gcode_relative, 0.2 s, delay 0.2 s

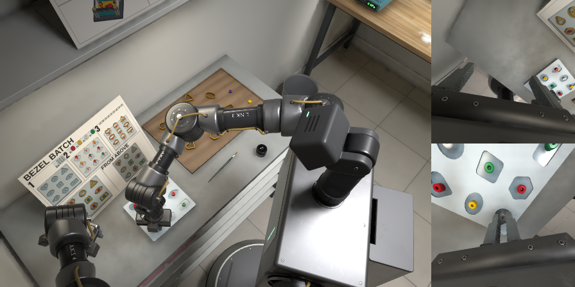R 480 14 30, 0 0 -100, -97 -24 0, 12. L 602 193 190, 0 0 -100, 0 -100 0, 110. Base. Camera 223 358 1267, 11 -51 -86, -96 -27 4

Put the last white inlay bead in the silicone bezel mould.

T1 G91 G1 X-0.3 Y-0.2 Z2.4 A0.0 B0.0 C0.0 S27.2
